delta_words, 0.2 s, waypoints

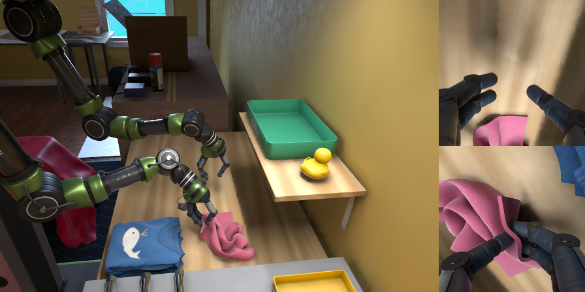R -28 716 710, 27 96 -12, -87 29 40, 0, tips 0 -6 142, 12 7 144, -12 8 144. L -9 681 923, 0 100 0, 98 0 19, 35, tips 0 27 146, 12 -26 147, -12 -26 147. Base. Camera 776, 1 51 86, 100 -2 0

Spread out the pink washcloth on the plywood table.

R right 3 up 6 near 1 tipaway 4 ccw 8 tipleft 2t500522487i500482491m500482491 L right 13 down 3 near 33 cw 2 open 1t500500500i500499500m500500499 B500500500
